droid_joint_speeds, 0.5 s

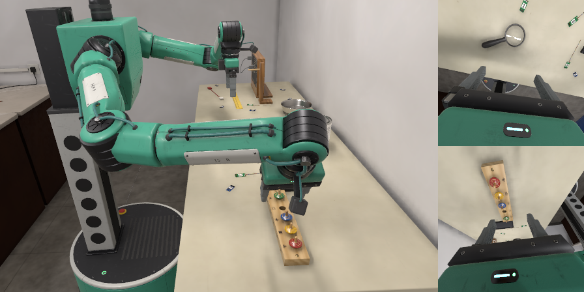R joints 47 71 -31 60 99 -105 78, 531 -666 948, 2 48 -88, -100 3 0, 70. L joints 74 7 -64 100 77 -115 87, 498 -58 1011, 0 0 -100, 0 -100 0, 110. Torso joints 609. Base. Camera 354 -1202 1344, 7 89 -45, 100 -9 -3

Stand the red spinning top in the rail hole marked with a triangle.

[-0.05, 0.05, 0.03, 0.09, 0.07, 0.01, 0.06, 0.36, 0.00, 0.00, 0.00, 0.00, 0.00, 0.00, 0.00, 0.00, 0.000, 0.000, 0.000, 0.000]
